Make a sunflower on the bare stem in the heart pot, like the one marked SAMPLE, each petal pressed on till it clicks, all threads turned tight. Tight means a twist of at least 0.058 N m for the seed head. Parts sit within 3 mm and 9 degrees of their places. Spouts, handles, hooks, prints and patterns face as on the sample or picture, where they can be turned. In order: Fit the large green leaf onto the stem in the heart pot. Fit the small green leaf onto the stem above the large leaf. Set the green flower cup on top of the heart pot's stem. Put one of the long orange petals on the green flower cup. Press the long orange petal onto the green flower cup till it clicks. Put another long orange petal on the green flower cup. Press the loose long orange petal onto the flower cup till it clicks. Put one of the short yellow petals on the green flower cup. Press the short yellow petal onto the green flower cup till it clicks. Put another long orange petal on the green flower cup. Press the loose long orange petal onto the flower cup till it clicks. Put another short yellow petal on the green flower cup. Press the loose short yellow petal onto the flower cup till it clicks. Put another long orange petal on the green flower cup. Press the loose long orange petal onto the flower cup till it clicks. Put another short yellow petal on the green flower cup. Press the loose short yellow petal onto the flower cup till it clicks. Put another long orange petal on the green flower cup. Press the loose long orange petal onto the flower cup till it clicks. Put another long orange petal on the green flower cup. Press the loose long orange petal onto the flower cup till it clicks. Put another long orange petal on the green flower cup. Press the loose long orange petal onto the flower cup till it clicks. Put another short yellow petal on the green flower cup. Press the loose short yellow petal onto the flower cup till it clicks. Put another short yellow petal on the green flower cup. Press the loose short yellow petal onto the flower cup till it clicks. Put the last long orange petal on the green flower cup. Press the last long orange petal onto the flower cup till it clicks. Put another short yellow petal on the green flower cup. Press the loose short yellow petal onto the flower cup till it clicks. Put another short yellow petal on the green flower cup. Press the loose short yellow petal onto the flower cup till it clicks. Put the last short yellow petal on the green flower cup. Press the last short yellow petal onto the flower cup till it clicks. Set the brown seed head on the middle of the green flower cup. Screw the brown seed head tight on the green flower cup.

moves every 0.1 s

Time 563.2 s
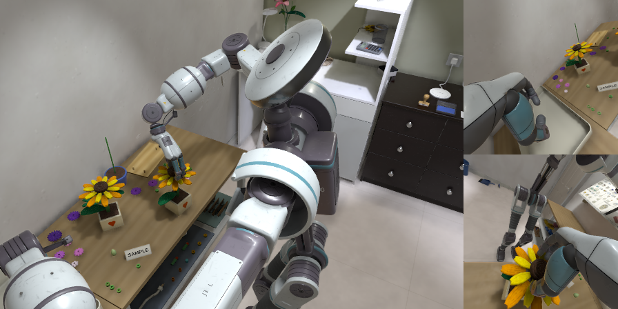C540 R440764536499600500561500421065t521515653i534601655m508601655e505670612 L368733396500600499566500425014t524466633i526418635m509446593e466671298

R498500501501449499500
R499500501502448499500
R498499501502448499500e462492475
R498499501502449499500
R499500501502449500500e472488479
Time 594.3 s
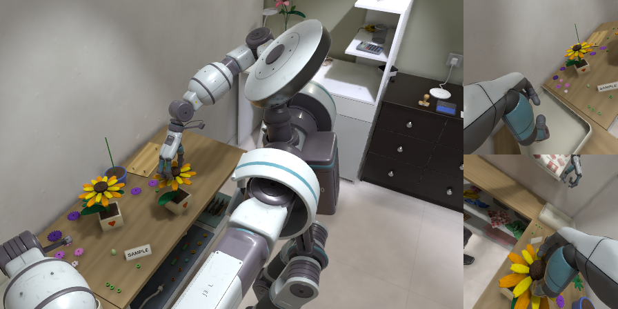C540 R439764535500600501449500414063t521514653i534597655m509599655e533666621 L368733396500600500566500425014t524466633i526418635m509446593e466671298

Rt501500500
Rt501502501
R501500500500498500500
R501500500500491500500
R500501501500483500500t500501500
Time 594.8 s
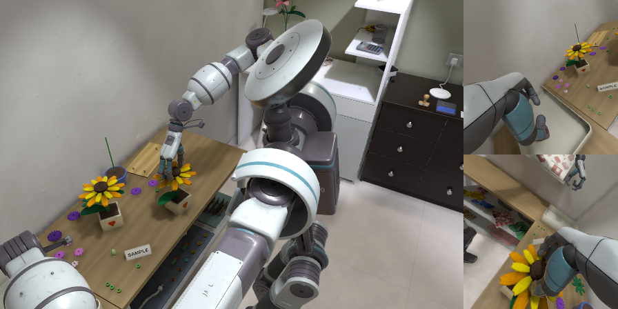C540 R440764535500600501457501410065t522515654i534600655m509601655e532667621 L368733396500600500566500425014t524466633i526418635m509446593e466671298

R500501501500473500500
R500500501500465499500
R499500501500458499500
R499500501500453499500e455504486
R499500500500451499500
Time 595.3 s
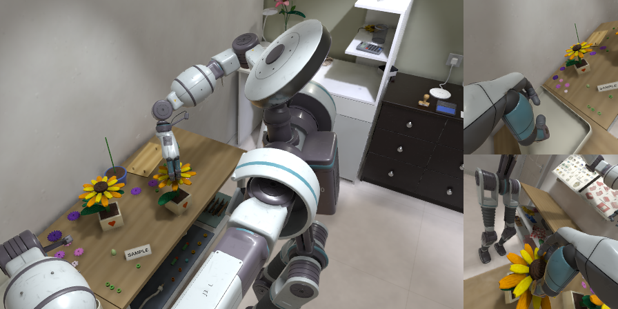C540 R440764535499600500527501404065t522515653i534600655m509601655e518671618 L368733396500600499566500425014t524466633i526418635m509446593e466671298

R499500500500451499500
R499500501501451499500e451498478
R499500502501451499500
R499500501502455499500
R499500500502462499500
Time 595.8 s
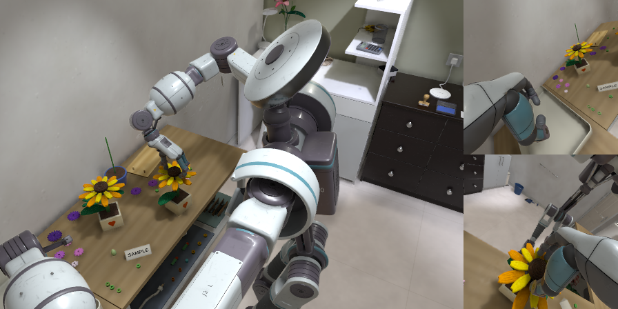C540 R439764535499600499590500457065t522515653i534600655m509601655e496671608 L368733396500600499566500425014t524466633i526418635m509446593e466672298

R499499501502471499500e475493484
R499500501501479499500
R500500501501489500500
hold
hold
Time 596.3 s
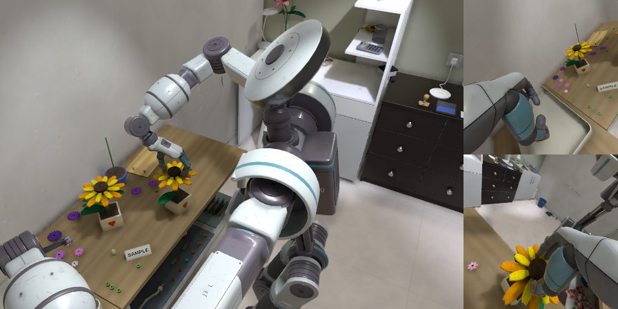C540 R439764536500600500598500481065t522515653i534600655m509601655e488669603 L368733396500600500566500425014t524466633i526418635m509446593e466672298

hold
Rt500502500i500498500m500498500
Rt500505500i500495500m500495500
Rm500495500
Rt500504500i500495500m500495500
Rt500504500i500495500m500495500
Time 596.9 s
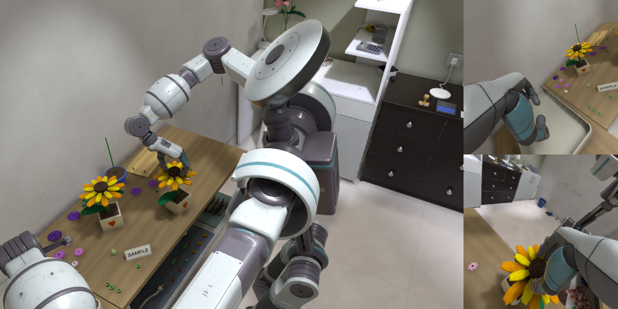C540 R439764536500600501598500481055t522520654i534595655m509595655e488669603 L368733396500600500566500425014t524466633i526418635m509446593e466671298

Rt500504500i500495500m500495500
Rt500499500i500495500m500495500
Ri500495500m500499500
Rt500502500i500499500
R499500500t500507499i499499499m500497499
R499500500500501500500t500508499i499498499
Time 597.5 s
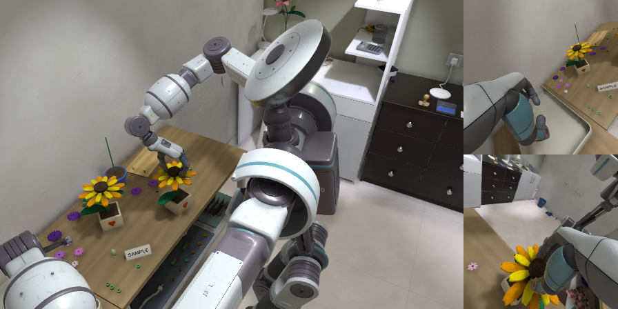C540 R439764536500600501598500481050t522521654i534591655m509592655e488669603 L368733396500600500566500425014t524466633i526418635m509446593e466671298

R500500500500508500500i499496499m500496499
R500500499500517500500
R501500499500527500500
R501499499500535500500
R501499499500542501500i500497500e535501520
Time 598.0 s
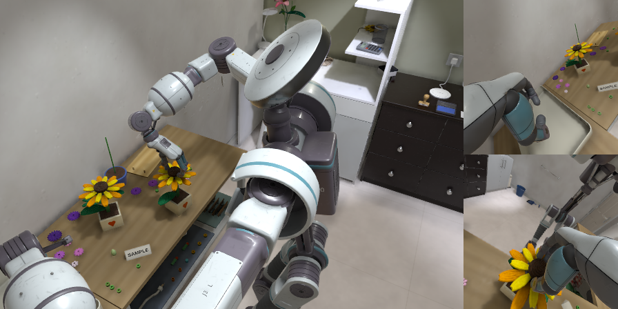C540 R439764536500600501584500446048t522522653i534589654m509591654e496671608 L368733396500600500566500425014t524466633i526418635m509446593e466672298

R501500499500547501500
R501500499499549501500
R501500498499549501500e548499520
R501500498499549501500
R501499498500548501500
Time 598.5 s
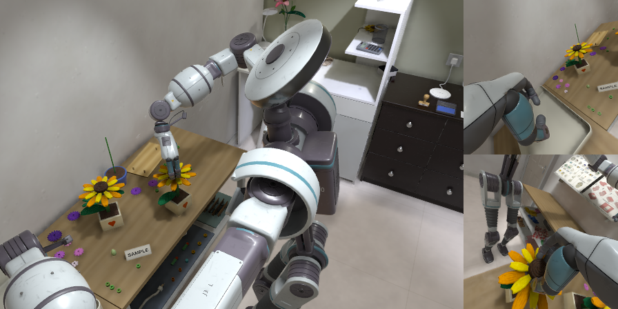C540 R439764535501600502512502401047t521521653i534588654m509590654e518670618 L368733396500600500566500425014t524466633i526418635m509446593e467671298

R501500498500544501500
R501500498500538502500
R501500498499529502500e522491505
R501499498499520502500
R500500498500510501500
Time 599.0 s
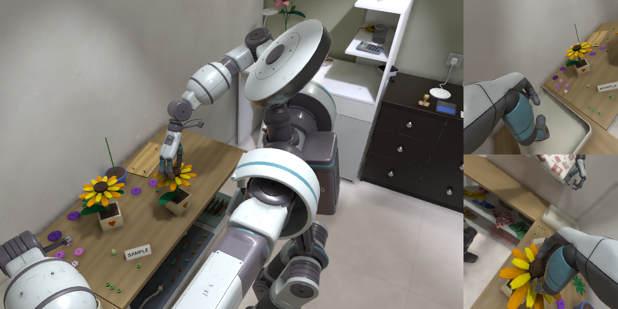C540 R439764535500600501451501413047t520521653i534588654m509590654e532666621 L368733396500600500566500425014t524466633i526418635m509446593e466672298

R500500499i500499500
Rt502507500
hold
Rt502505500i500499500m500499500
Rt500502500i500499500
Rt500500499i500501500m500501500
Rt500500499
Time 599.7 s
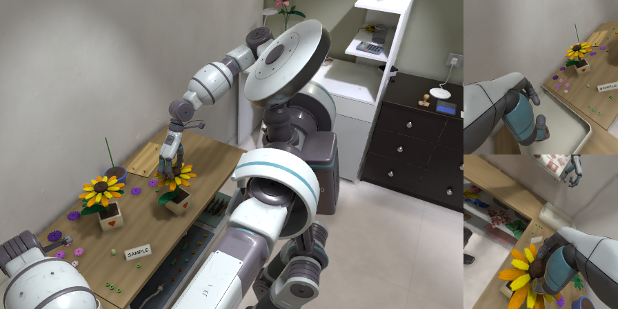C540 R439764535500600501449501414050t520519653i534588655m509590654e533666621 L368733396500600500566500425014t524466633i526418635m509446593e466672298

Rt500500499i500502500m500502500
Ri500502500m500502500
Rt500498500i500504500m500504500
Rt501495500i500509500m500508500
Rt502494501i500509500m500508500
Rt501497500i500507500
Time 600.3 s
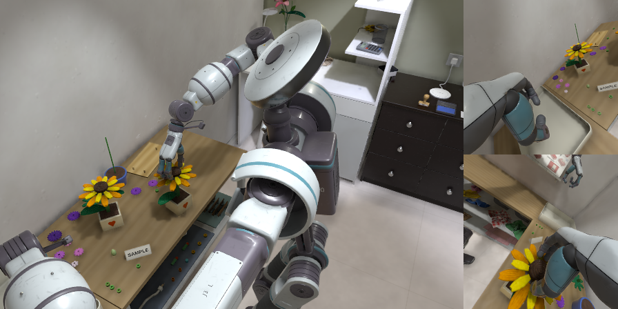C540 R439764535500600501449501414064t521514653i534597655m509598654e532666621 L368733396500600500566500425014t524466633i526418635m509446593e466672297

Rt501501500
Rt500503500
hold
R499500501
R499500501500499500500
R499500501500492500500
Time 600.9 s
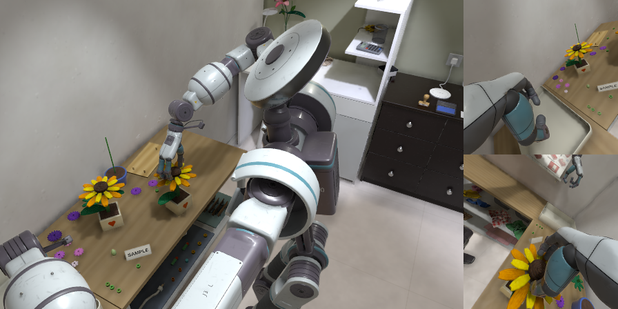C540 R439764535500600501451501413065t521515653i534600655m509600654e532666621 L368733396500600500566500425014t524466633i526418635m509446593e466672298

R500500500500483500500
R500500501500473500500
R500500501500465499500
R499500501500458499500
R499500500500453499500e456504486
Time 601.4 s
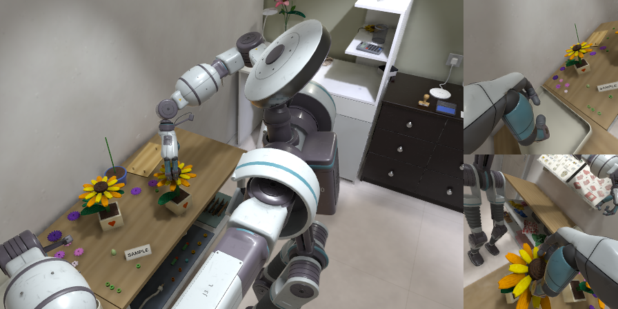C540 R439764536499600501509501400065t521515653i534600655m509601654e522670619 L368733396500600499566500425014t524466633i526418635m509446593e466672298

R499500500500451499500
R499499501500450499500
R500501501501450498500e450499478
R499500501501452499500
R498500501501456499500
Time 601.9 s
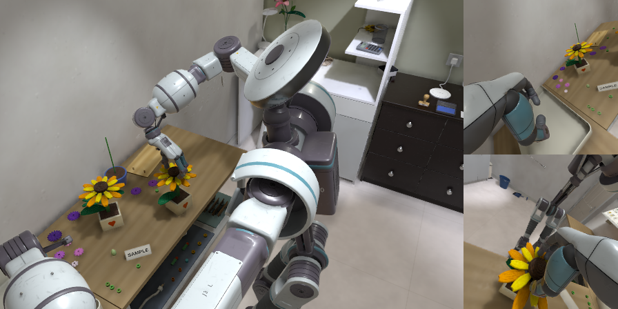C540 R439764536499600499583500444065t521515653i534600655m509601654e499671610 L368733396500600499566500425014t524466633i526418635m509446593e466672298

R498500501502462499500e467493480
R499500501502470499500
R500499500502479499500
R501501501501489500500
R500500501501497500500
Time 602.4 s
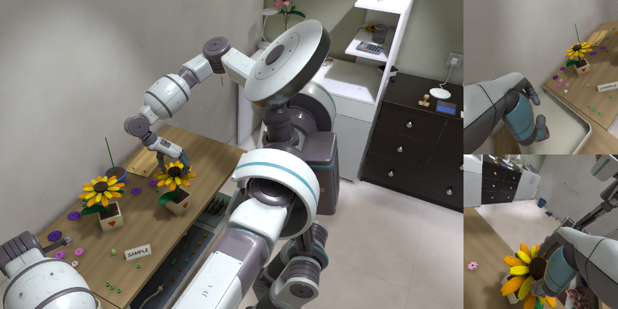C540 R439764536500600500598500482065t521515653i534600655m509601654e488669603 L368733396500600500566500425014t524466633i526418635m509446593e466672298

hold
hold
Rt500502500i500498500m500498500
Rt500505500i500495500m500495500
hold
Rt500505500i500495500m500495500
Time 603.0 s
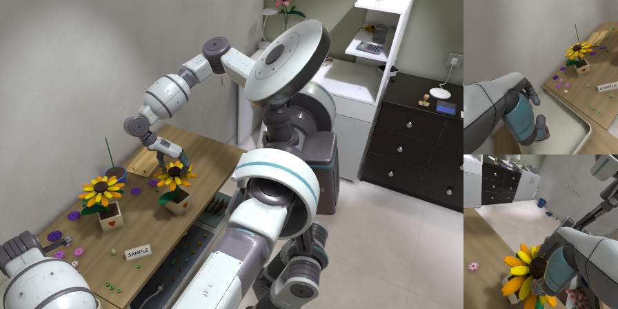C540 R439764536500600501598500481057t521519653i534597655m509597654e488669603 L368733396500600500566500425014t524466633i526418635m509446593e466671298

Rt500504500i500495500m500495500
Rt500504500i500499500m500495500
Rt500504500m500501500
Rt500504500i500501500
Rt500499500i500499500m500499500
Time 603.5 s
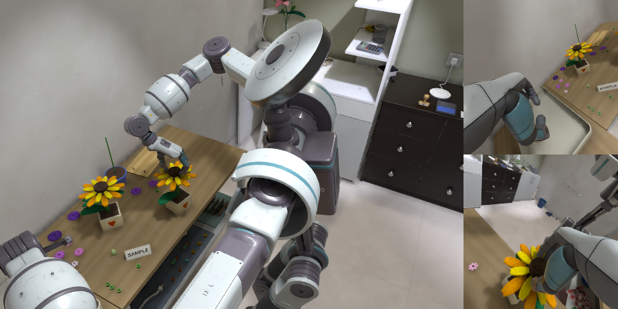C540 R439764536500600501598500481051t522524653i534595655m509595655e488669603 L368733396500600500566500425014t524466633i526418635m509446593e466671298

Rt500502499i499497499m500495499
R500500500500501500500t500505499i499496499
R500500500500508500500
R500500500500517500500i500497500
R500500499500527501500
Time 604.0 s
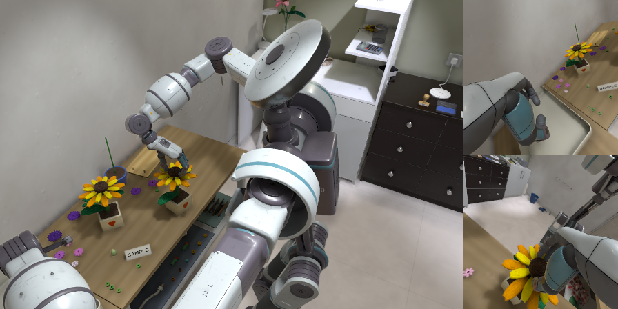C540 R439764536500600501594500465049t520524653i534594654m510594654e490670604 L368733396500600500566500425014t524466633i526418635m509446593e466671298

R500500499500535501500t502504500e526502516
R501500499500542501500
R501500499500547501500t501505500
R501501499499549501500e546502522
R501500499499549501500t500506499i500498500
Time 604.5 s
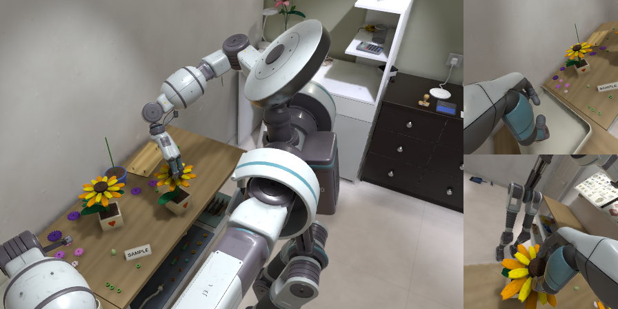C540 R439764536501600502539502408048t522523654i534593654m509592654e508671614 L368733396500600500566500425014t524466633i526418635m509446593e466672298

R501500498499549501500
R501501498499548501500
R500500498499544502500e540492511
R500500498500538502500
R500500497500530501500
